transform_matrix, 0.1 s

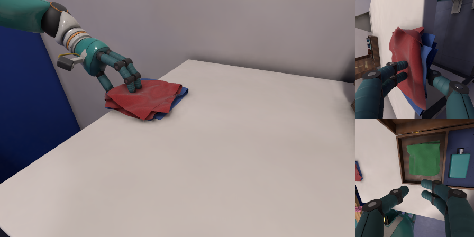R 492 -292 229, 1 30 -95, -1 -95 -30, 22, tips 0 -20 146, 12 19 146, -12 20 147. L 467 299 12, -2 -82 -58, 0 58 -82, 25, tips 0 22 145, 12 -20 147, -12 -21 146. Base. Head 26 35. Camera 187 38 192, 73 36 -58, 44 -90 0
right matrix: 1.000 -0.009 0.007 0.492 -0.010 -0.954 0.300 -0.292 0.004 -0.300 -0.954 0.229; gripper: 0.022; thumb: 0.000 -0.020 0.146; index: 0.012 0.019 0.146; middle: -0.012 0.020 0.147
left matrix: -1.000 0.002 -0.024 0.467 0.021 0.579 -0.815 0.299 0.012 -0.816 -0.578 0.012; gripper: 0.025; thumb: 0.000 0.022 0.145; index: 0.012 -0.020 0.147; middle: -0.012 -0.021 0.146
base: 0.000 0.000 0.000
head: 0.451 0.618

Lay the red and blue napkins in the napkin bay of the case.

right matrix: 1.000 -0.009 0.007 0.492 -0.010 -0.954 0.300 -0.292 0.004 -0.300 -0.954 0.228
left matrix: -1.000 0.002 -0.023 0.467 0.020 0.578 -0.815 0.301 0.012 -0.816 -0.578 0.013; gripper: 0.016; thumb: 0.000 0.017 0.145; index: 0.012 -0.016 0.146; middle: -0.012 -0.017 0.146
